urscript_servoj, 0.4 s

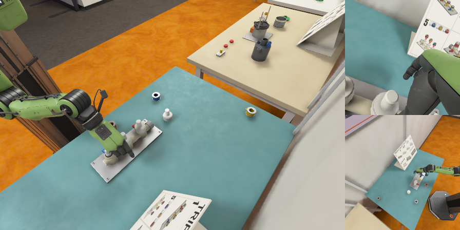R joints 16 14 91 -71 40, 582 -281 68, 11 15 -98, 81 -59 0, 50, tips 10 2 124, 15 92 125, 6 44 75, -10 41 66. Torso joints 814. Base. Camera 836 -563 641, -15 61 -77, 98 20 -4
servoj([0.2749, 0.2517, 1.5921, -1.2437, 0.7064])
rq_move(122)
set_thumb([0.010, 0.002, 0.124])
set_index([0.015, 0.092, 0.125])
set_middle([0.006, 0.044, 0.075])
set_ring([-0.010, 0.041, 0.066])
set_torso([0.814])
set_base([0.000, 0.000, 0.0000])

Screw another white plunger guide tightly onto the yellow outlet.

servoj([0.2171, 0.2279, 1.6613, -1.2108, 0.8091])
rq_move(117)
set_thumb([0.016, 0.001, 0.124])
set_base([0.000, 0.000, 0.0005])
